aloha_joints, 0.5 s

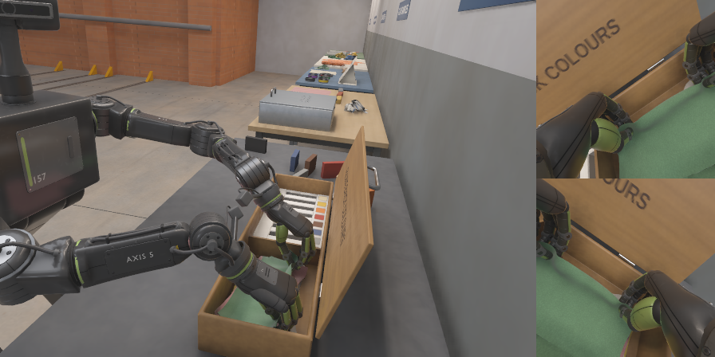R joints 75 19 -64 59 55 -58 28, 700 -97 849, 5 15 -99, 98 19 8, 0, tips 16 45 121, 21 58 124, 5 58 123, -12 56 121, -28 58 109. L joints 82 19 -81 66 50 -59 58, 688 67 855, 11 -13 -99, -99 -2 -11, 0, tips 16 -43 122, 21 -57 125, 4 -57 124, -12 -55 121, -28 -55 109. Torso joints 310. Base. Camera 822 -621 1357, -27 88 -39, 94 32 7
[1.427, 0.333, -1.416, 1.158, 0.871, -1.035, 1.004, 0.00, 0.016, -0.043, 0.122, 0.021, -0.057, 0.125, 0.004, -0.057, 0.124, -0.012, -0.055, 0.121, -0.028, -0.055, 0.109, 1.301, 0.338, -1.125, 1.025, 0.969, -1.011, 0.490, 0.00, 0.016, 0.045, 0.121, 0.021, 0.058, 0.124, 0.005, 0.058, 0.123, -0.012, 0.056, 0.121, -0.028, 0.058, 0.109, 0.310, 0.000, 0.000, 0.000]

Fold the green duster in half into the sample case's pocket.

[1.427, 0.333, -1.416, 1.158, 0.871, -1.036, 1.005, 0.23, 0.015, -0.028, 0.124, 0.021, -0.065, 0.125, 0.003, -0.065, 0.125, -0.012, -0.065, 0.122, -0.028, -0.067, 0.109, 1.295, 0.347, -1.125, 1.042, 0.954, -1.003, 0.512, 0.23, 0.015, 0.028, 0.125, 0.021, 0.064, 0.125, 0.004, 0.064, 0.125, -0.012, 0.065, 0.121, -0.028, 0.068, 0.109, 0.310, 0.000, 0.000, 0.000]
